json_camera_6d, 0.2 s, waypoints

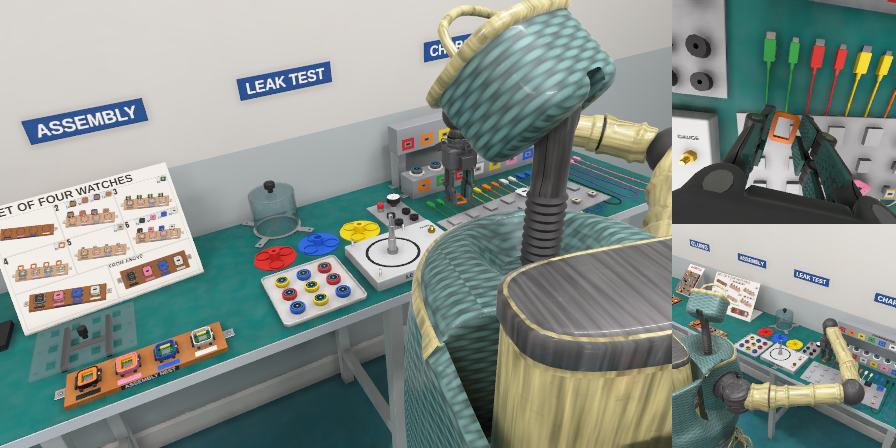R 343 -83 1328, 12 86 49, 96 -22 15, 33. Base. Camera 1459, -11 -87 -49
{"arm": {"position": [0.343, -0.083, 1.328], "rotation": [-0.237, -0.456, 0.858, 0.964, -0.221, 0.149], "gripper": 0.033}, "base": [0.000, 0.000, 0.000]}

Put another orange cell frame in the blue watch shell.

{"arm": {"position": [0.278, -0.073, 1.311], "rotation": [-0.135, -0.473, 0.871, 0.985, -0.163, 0.064], "gripper": 0.029}, "base": [0.000, 0.000, 0.000]}
